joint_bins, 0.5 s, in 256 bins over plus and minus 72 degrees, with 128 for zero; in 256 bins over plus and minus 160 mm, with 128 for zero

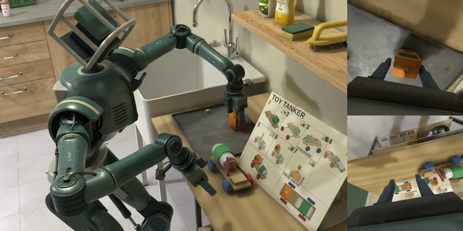R joints 87 73 -85 127 -103 62 -154, 446 -229 144, 45 28 -85, -52 85 1, 54. L joints 106 59 -123 97 -84 70 73, 467 341 48, 0 0 -100, 63 -78 0, 72. Torso joints 321. Base. Camera 652 -1309 1005, -23 84 -49, 97 22 -7

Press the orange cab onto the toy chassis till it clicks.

128 128 128 128 128 128 128 125 128 128 128 128 128 128 128 115 128 128 128 128
